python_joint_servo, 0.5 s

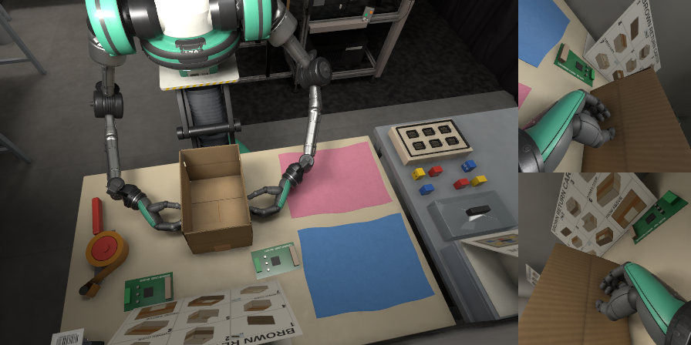R joints 10 23 -11 86 98 -46 26, 518 -101 883, 2 100 -1, 93 -2 -36, 19, tips 15 31 124, 21 66 125, 4 62 125, -12 64 122, -28 66 109. L joints 21 43 -38 82 136 -33 8, 515 115 875, -2 -100 -1, -93 1 36, 20, tips 17 -29 125, 21 -64 126, 4 -64 125, -12 -64 122, -27 -66 109. Torso joints 298. Base. Camera 897 68 1711, -50 9 -86, 17 99 0
right.servo_j([0.173, 0.404, -0.196, 1.494, 1.715, -0.799, 0.446])
right.gripper.move(0.019)
right.move_thumb(0.015, 0.031, 0.124)
right.move_index(0.021, 0.066, 0.125)
right.move_middle(0.004, 0.062, 0.125)
right.move_ring(-0.012, 0.064, 0.122)
right.move_little(-0.028, 0.066, 0.109)
left.servo_j([0.368, 0.747, -0.666, 1.431, 2.371, -0.581, 0.148])
left.gripper.move(0.020)
left.move_thumb(0.017, -0.029, 0.125)
left.move_index(0.021, -0.064, 0.126)
left.move_middle(0.004, -0.064, 0.125)
left.move_ring(-0.012, -0.064, 0.122)
left.move_little(-0.027, -0.066, 0.109)
torso.move(0.298)
base.move(0.000, 0.000, 0.000)

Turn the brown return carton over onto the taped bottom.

right.servo_j([0.178, 0.395, -0.207, 1.488, 1.714, -0.804, 0.440])
right.gripper.move(0.018)
right.move_thumb(0.015, 0.030, 0.125)
right.move_index(0.021, 0.062, 0.126)
right.move_middle(0.003, 0.064, 0.126)
right.move_little(-0.027, 0.066, 0.110)
left.servo_j([0.372, 0.739, -0.675, 1.432, 2.364, -0.577, 0.150])
left.gripper.move(0.001)
left.move_thumb(0.016, -0.045, 0.119)
left.move_index(0.021, -0.056, 0.123)
left.move_middle(0.004, -0.059, 0.124)
left.move_little(-0.028, -0.065, 0.109)
